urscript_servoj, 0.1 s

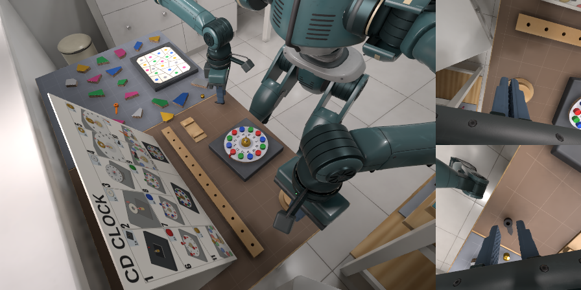R joints 101 37 -108 129 -90 76 -35, 321 -110 793, 1 0 -100, 81 58 0, 26. L joints 95 51 -90 89 -88 93 -152, 509 289 858, 1 0 -100, -17 -99 0, 3. Torso joints 254. Base. Camera 719 321 1332, -38 -45 -81, -71 70 -6
servoj([1.7680, 0.6464, -1.8795, 2.2592, -1.5728, 1.3300, -0.6042]) # right
rq_move(194) # right
servoj([1.6521, 0.8926, -1.5711, 1.5581, -1.5293, 1.6288, -2.6469]) # left
rq_move(247) # left
set_torso([0.254])
set_base([0.000, 0.000, 0.0000])

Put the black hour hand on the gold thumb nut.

servoj([1.7383, 0.6385, -1.8964, 2.2490, -1.6021, 1.3128, -0.5928]) # right
rq_move(240) # left
set_base([0.000, 0.000, 0.0001])
